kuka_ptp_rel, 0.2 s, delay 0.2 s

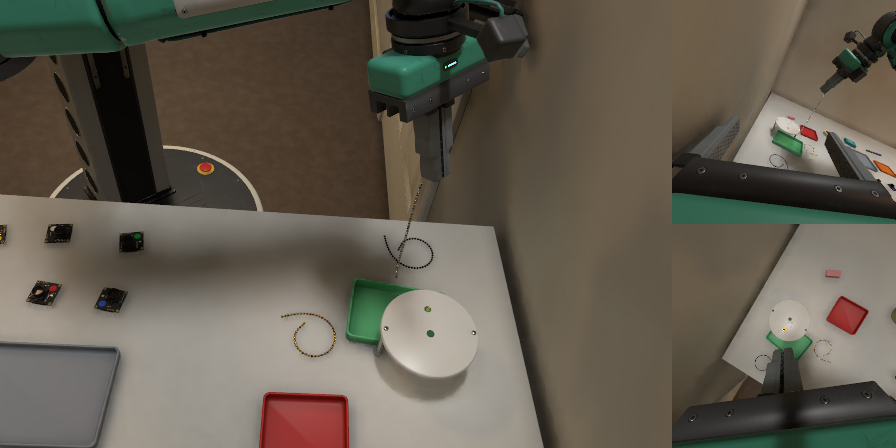R joints 78 6 -70 70 -127 91 56, 742 32 1075, 37 1 -93, 2 -100 0, 2. L joints -5 57 -9 116 -65 13 -46, 579 312 1038, 79 -60 -7, -57 -78 25, 110. Torso joints 712. Camera 969 -333 1467, -44 46 -77, 63 77 10

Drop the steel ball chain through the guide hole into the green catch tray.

R: PTP_REL {A1 0.74, A2 -1.65, A3 -0.07, A4 -4.59, A5 0.17, A6 -2.27, A7 -3.45}
R: GRIP(3.0)
